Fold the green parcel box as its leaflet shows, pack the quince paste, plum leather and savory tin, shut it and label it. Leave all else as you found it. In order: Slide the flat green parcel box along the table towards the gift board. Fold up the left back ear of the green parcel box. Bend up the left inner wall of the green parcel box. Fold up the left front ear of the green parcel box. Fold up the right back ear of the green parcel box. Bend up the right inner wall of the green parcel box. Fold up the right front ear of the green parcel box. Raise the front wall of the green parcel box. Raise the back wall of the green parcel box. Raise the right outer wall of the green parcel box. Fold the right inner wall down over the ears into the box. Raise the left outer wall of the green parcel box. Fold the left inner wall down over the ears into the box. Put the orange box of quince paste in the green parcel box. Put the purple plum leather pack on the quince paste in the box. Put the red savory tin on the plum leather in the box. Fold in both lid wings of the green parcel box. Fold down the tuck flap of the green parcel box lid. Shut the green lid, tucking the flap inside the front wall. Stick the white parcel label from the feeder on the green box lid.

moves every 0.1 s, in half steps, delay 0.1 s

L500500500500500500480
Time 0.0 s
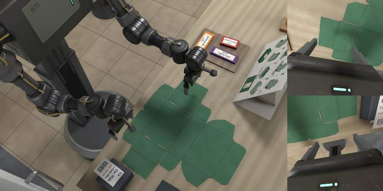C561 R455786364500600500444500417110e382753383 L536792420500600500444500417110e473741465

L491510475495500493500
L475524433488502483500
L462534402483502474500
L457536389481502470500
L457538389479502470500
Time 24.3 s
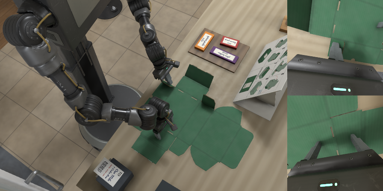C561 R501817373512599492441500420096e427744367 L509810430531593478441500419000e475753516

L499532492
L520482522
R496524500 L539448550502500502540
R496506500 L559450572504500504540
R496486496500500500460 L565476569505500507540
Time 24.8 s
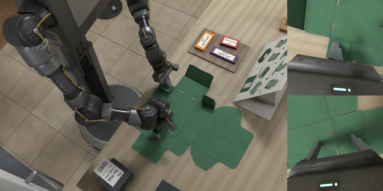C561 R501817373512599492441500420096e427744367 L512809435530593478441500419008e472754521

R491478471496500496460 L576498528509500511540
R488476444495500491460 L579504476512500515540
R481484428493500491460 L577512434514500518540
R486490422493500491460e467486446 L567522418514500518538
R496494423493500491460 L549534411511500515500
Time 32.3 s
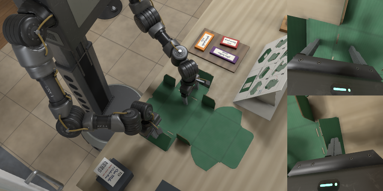C561 R489806359524595481441499419000e405743353 L536817418512599491441500419096e486743483

R436490421497498492500
R430506461498500496500
R430514513498500498500
R429518547e428490493
R434518554
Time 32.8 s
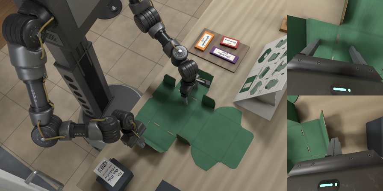C561 R471804351530593478441500419000e385739346 L536817418512599491441500419096e486743483

R450526557500500500500
R469536563
R499544566
R524544561
R526530539
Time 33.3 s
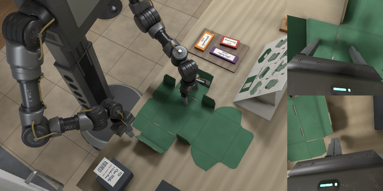C561 R463812367530593478441500419000e383739347 L536817418512599491441500419096e486743483

R514514516
R504504500500500498500
hold
R504502496500500500500
hold
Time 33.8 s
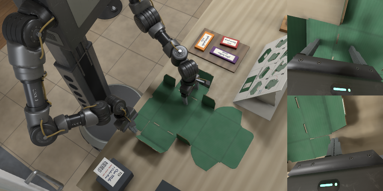C561 R465815371531593478441500419000e385739347 L536817418512599491441500419096e486743483

R504502498
R502506498
R504514496
R504520496
R506522499
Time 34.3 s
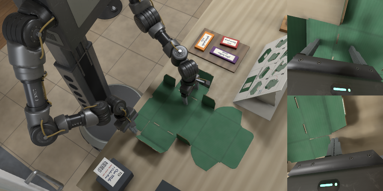C561 R465816370530593478441500419000e386740347 L536817418512599491441500419096e486743483

R508516505
R513512511
R516510516
R518508518
R516500516
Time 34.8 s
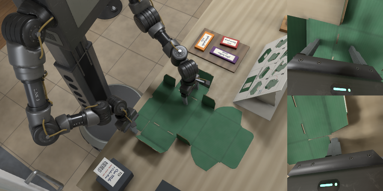C561 R466817371530593477441499420000e387740348 L536817418513599491441500419096e486743483

R511488509
R511472509
R516460516
R524452525
R532448537
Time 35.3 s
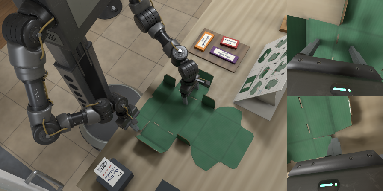C561 R467811373529593477441499420000e386742351 L536817418512599491441500419096e486743483

R543456555
R555474570
R562500581
R486506460496502502500 L508504499500500500500
hold
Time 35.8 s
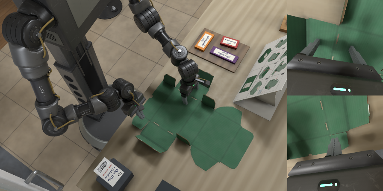C561 R477804387530593477441499419000e393747358 L536817418512599491441500420096e486744483

hold
R498498500
hold
hold
R485506474502498500500 L495502508502500502500
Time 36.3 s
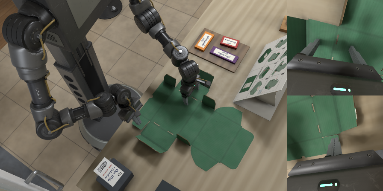C561 R471804377529593476440498420000e387745356 L537817417512599491441500420096e486743483

R465516450504498498500e450484481 L487500509
R466538456504498498500 L485504509
R484550482 L489508505
R498548498 L498518504
R506536505 L502526504
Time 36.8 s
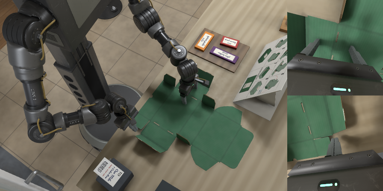C561 R466812370530593478441500419000e383741350 L535817419512599491441500420096e485744484

R509520509
R513508511 L502526504
R513494511
R511484509
R511474509
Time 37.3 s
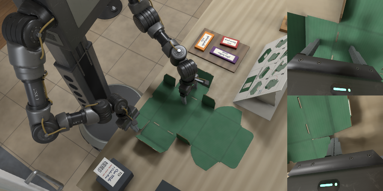C561 R467814373530593478441500419000e385742351 L535817419511599491441500420096e485744484

R514468516
R521460526
R532454539
R544464557
R553482568
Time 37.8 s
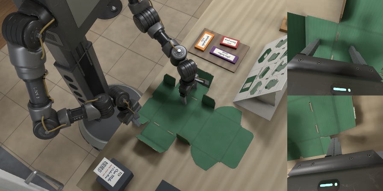C561 R471804378530593478441500419000e387747359 L535817419512599491441500420096e485744484

R557508570
R554530566
R541554552
R530566537
R516558518
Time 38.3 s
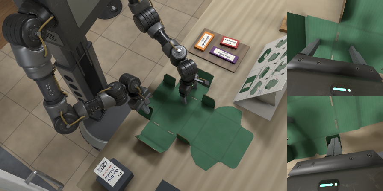C561 R483810394530593477441499419000e406747361 L535817419511599492441500420096e485744484

R506532501
R485484474
R467448448
R453450425504500504500
R446476422505500507500
